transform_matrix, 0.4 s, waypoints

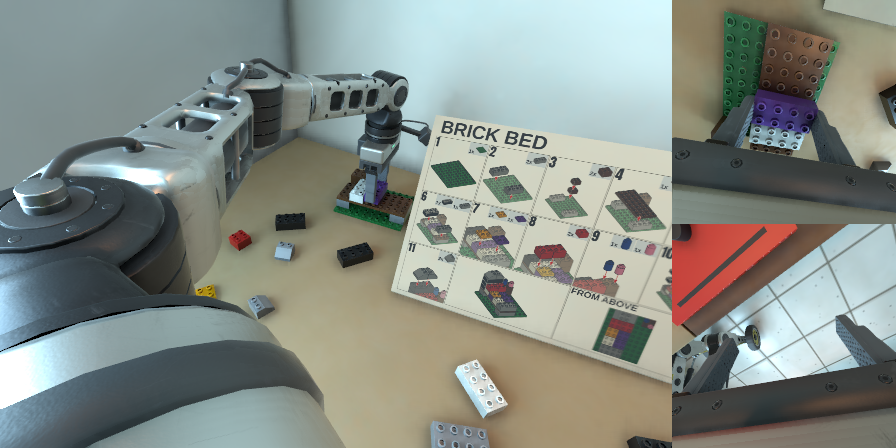R 378 -530 184, 0 0 -100, 0 -100 0, 110. L 511 507 60, -1 0 -100, -88 -48 0, 62. Base. Head 54 40. Camera 89 69 469, 44 62 -65, 81 -58 0
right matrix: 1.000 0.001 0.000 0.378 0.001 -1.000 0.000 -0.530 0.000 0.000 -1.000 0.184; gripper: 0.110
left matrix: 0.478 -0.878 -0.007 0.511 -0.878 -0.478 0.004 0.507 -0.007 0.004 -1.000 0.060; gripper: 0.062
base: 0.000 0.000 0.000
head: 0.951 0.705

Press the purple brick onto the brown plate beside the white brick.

left matrix: 0.478 -0.878 -0.006 0.511 -0.878 -0.478 0.004 0.510 -0.007 0.003 -1.000 0.051; gripper: 0.052
